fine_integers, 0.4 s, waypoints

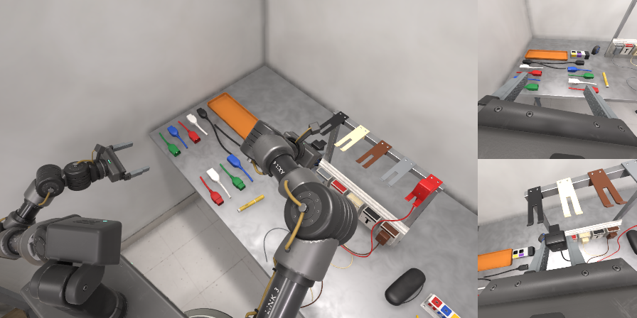R 697 -65 403, 74 -16 -66, -22 -98 0, 34. L 403 470 269, 91 -16 -38, -25 -95 -19, 110. Camera 128 -306 1191, 42 41 -81, 62 -78 -7
69730,-6466,40320,27636,-3087,12563,3393,40344,46965,26855,-25434,4953,-17425,11000

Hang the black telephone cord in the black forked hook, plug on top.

70957,-2933,44779,27604,-3081,12639,12,40337,46996,26842,-25438,4959,-17433,11000
